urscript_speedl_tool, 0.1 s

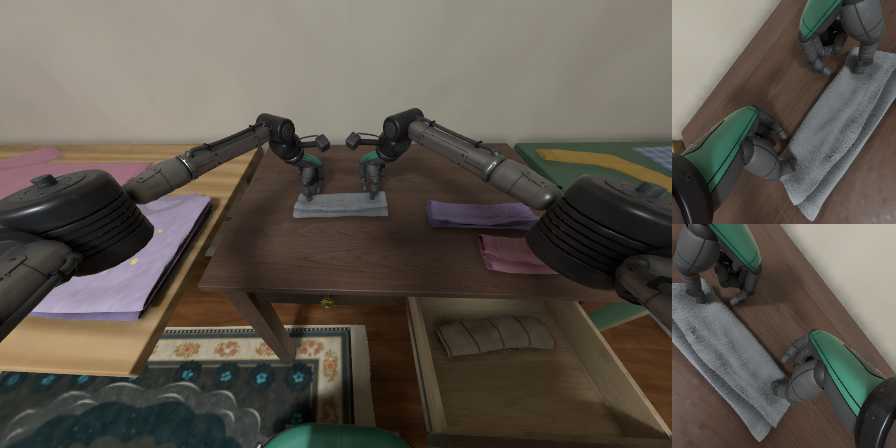R 79 403 507, -1 98 -20, -32 18 93, 19, tips 15 23 125, 15 71 125, 6 43 74, -10 40 66, -22 39 59. L -77 408 510, -1 98 -22, -42 -20 -89, 19, tips 15 -23 124, 15 -71 125, 6 -44 74, -10 -40 66, -21 -39 60. Base. Head 3 32. Camera 1197, -2 73 69, 100 3 0

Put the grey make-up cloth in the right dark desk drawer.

speedl(in_tool([0.005, -0.015, 0.002, 0.00, 0.00, 0.00]), a=5) # right
rq_move(224) # right
set_thumb([0.001, 0.010, 0.000]) # right
set_index([0.000, 0.000, 0.000]) # right
set_middle([0.000, 0.000, 0.000]) # right
set_ring([0.000, 0.000, 0.000]) # right
set_little([0.000, 0.000, 0.000]) # right
speedl(in_tool([0.005, 0.014, 0.003, 0.00, 0.00, 0.00]), a=5) # left
rq_move(217) # left
set_thumb([0.000, 0.000, 0.000]) # left
set_index([0.000, 0.000, 0.000]) # left
set_middle([0.000, 0.000, 0.000]) # left
set_ring([0.000, 0.000, 0.000]) # left
set_little([0.000, 0.000, 0.000]) # left
set_base([0.000, 0.000, 0.00])
set_head([0.00, 0.00])
